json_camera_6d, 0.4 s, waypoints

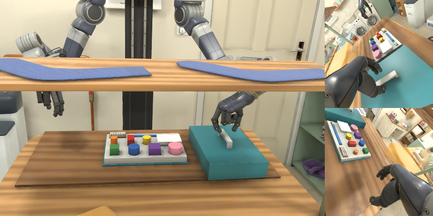R -371 3 1050, -4 93 35, 66 29 -69, 59, tips 15 10 125, 24 83 126, 6 84 126, -10 41 66, -21 39 59. L 216 67 1039, -5 93 35, 99 0 15, 37, tips 15 -21 124, 23 -73 126, 6 -73 125, -10 -40 66, -21 -39 59. Base. Camera 541, 4 -93 -35
{"right": {"position": [-0.371, 0.003, 1.050], "rotation": [0.750, -0.205, 0.629, 0.660, 0.291, -0.693], "gripper": 0.059, "thumb": [0.015, 0.010, 0.125], "index": [0.024, 0.083, 0.126], "middle": [0.006, 0.084, 0.126], "ring": [-0.010, 0.041, 0.066], "little": [-0.021, 0.039, 0.059]}, "left": {"position": [0.216, 0.067, 1.039], "rotation": [-0.140, -0.357, 0.923, 0.989, -0.003, 0.149], "gripper": 0.037, "thumb": [0.015, -0.021, 0.124], "index": [0.023, -0.073, 0.126], "middle": [0.006, -0.073, 0.125], "ring": [-0.010, -0.040, 0.066], "little": [-0.021, -0.039, 0.059]}, "base": [0.000, 0.000, 0.000]}

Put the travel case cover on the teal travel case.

{"right": {"position": [-0.371, 0.003, 1.050], "rotation": [0.750, -0.206, 0.629, 0.660, 0.291, -0.693], "gripper": 0.059, "thumb": [0.015, 0.010, 0.125], "index": [0.024, 0.084, 0.126], "middle": [0.006, 0.084, 0.126], "ring": [-0.010, 0.041, 0.066], "little": [-0.021, 0.039, 0.060]}, "left": {"position": [0.215, 0.079, 1.043], "rotation": [-0.140, -0.359, 0.923, 0.989, -0.011, 0.146], "gripper": 0.021, "thumb": [0.015, -0.033, 0.124], "index": [0.023, -0.061, 0.126], "middle": [0.006, -0.061, 0.125], "ring": [-0.010, -0.041, 0.066], "little": [-0.021, -0.040, 0.059]}, "base": [0.000, 0.000, 0.000]}
